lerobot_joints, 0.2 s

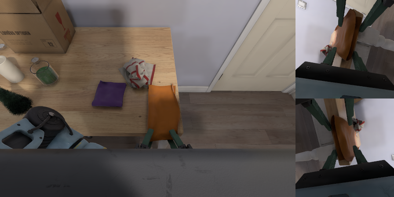R joints 41 43 -94 120 -63 -66 15, 334 -95 768, 90 35 -26, 28 -1 96, 51. L joints 75 11 -132 111 -38 -99 31, 337 -11 769, 90 -35 -25, -27 -1 -96, 51. Torso joints 439. Base. Head 0 58. Camera 164 0 1336, 52 0 -85, 0 -100 0
{"right_j1.pos": 41.2, "right_j2.pos": 43.4, "right_j3.pos": -94.1, "right_j4.pos": 119.9, "right_j5.pos": -63.3, "right_j6.pos": -65.5, "right_j7.pos": 14.7, "right_grip.pos": 46, "left_j1.pos": 74.8, "left_j2.pos": 11.2, "left_j3.pos": -132.0, "left_j4.pos": 111.0, "left_j5.pos": -37.9, "left_j6.pos": -98.6, "left_j7.pos": 30.7, "left_grip.pos": 46, "t1.pos": 439.4, "forward.pos": 0.0, "left.pos": 0.0, "turn_left.pos": 0.0, "pan.pos": 0.0, "tilt.pos": 58.3}

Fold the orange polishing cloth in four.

{"right_j1.pos": 41.3, "right_j2.pos": 43.7, "right_j3.pos": -94.0, "right_j4.pos": 121.2, "right_j5.pos": -62.7, "right_j6.pos": -65.9, "right_j7.pos": 13.7, "right_grip.pos": 36, "left_j1.pos": 73.9, "left_j2.pos": 12.5, "left_j3.pos": -130.3, "left_j4.pos": 112.3, "left_j5.pos": -39.0, "left_j6.pos": -98.0, "left_j7.pos": 28.6, "left_grip.pos": 37, "t1.pos": 440.2, "forward.pos": -0.1, "left.pos": 0.0, "turn_left.pos": 0.0, "pan.pos": 0.0, "tilt.pos": 58.3}
